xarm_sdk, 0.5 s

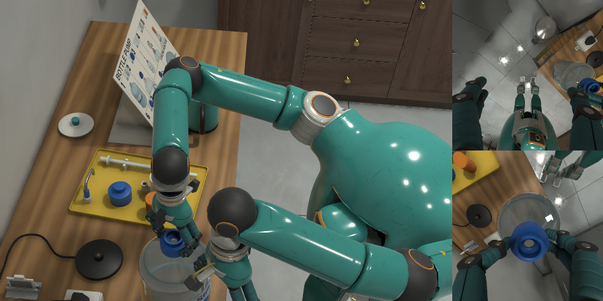R 451 -212 287, 0 1 -100, -32 95 0, 49, tips 0 -32 145, 12 34 146, -12 35 146. L 507 32 442, 0 0 -100, 0 -100 0, 126, tips 0 75 145, 12 -74 147, -12 -74 147. Base. Camera 872 440 1364, -45 -53 -72, -79 62 4
right.set_servo_cartesian([450.5, -212.4, 286.8, 179.8, 0.3, -161.2])
right.set_gripper_position(332)
right.move_thumb(0.0, -32.0, 144.8)
right.move_index(11.5, 34.3, 146.3)
right.move_middle(-11.5, 34.6, 146.5)
left.set_servo_cartesian([506.5, 31.7, 441.8, 179.9, 0.0, 0.1])
left.set_gripper_position(850)
left.move_thumb(0.0, 75.1, 145.4)
left.move_index(11.5, -74.0, 146.6)
left.move_middle(-11.5, -74.0, 146.6)
base.move(0.0, 0.0, 0.0)

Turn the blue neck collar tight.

right.set_servo_cartesian([449.0, -212.1, 286.5, 179.4, -0.1, -220.5])
right.set_gripper_position(233)
right.move_thumb(0.0, -0.6, 133.1)
right.move_index(11.5, 7.1, 139.1)
right.move_middle(-11.5, 7.6, 139.5)
left.set_servo_cartesian([506.5, 31.9, 442.2, 179.9, -0.1, 0.1])
base.move(-0.1, 0.1, 0.0)
